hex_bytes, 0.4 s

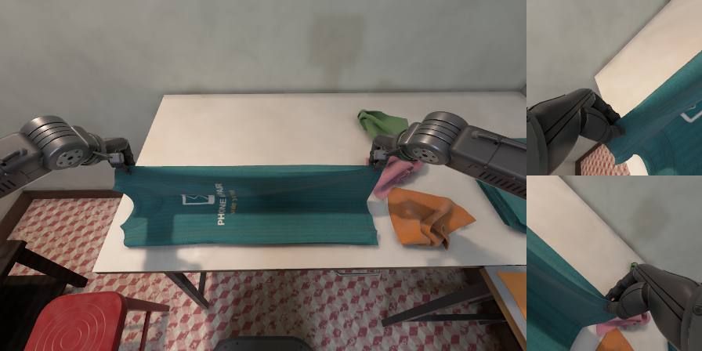R 278 459 395, 0 100 -1, -2 1 100, 1, tips 12 29 105, 18 43 106, 2 41 106, -10 38 102, -23 73 92. L -332 459 385, 0 100 -1, 1 -1 -100, 0, tips 13 -29 105, 19 -42 106, 3 -41 105, -10 -38 103, -23 -40 92. Base. Head 0 52. Camera 1411, 0 79 62, 100 0 0

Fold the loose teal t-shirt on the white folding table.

7FE94F95C8F08057FDFFF8008008008008008008008008008008008008008008008026B596670C808800FFF800800800800800800800800800800800800800800800800800800800800
